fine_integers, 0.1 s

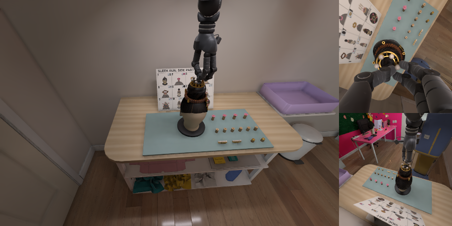R 734 -14 373, -4 -4 -100, -76 -64 6, 0, tips 0 -9 176, 15 17 178, -15 3 175. Base. Camera 139 13 657, 73 15 -66, 20 -98 0
73354,-1390,37302,28010,-13008,-344,0,0,-949,17560,1517,1734,17777,-1517,341,17478,0,0,0

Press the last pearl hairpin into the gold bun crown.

73331,-1316,36786,28013,-13012,-326,0,0,68,17124,1517,151,17178,-1517,-28,17298,0,15,0
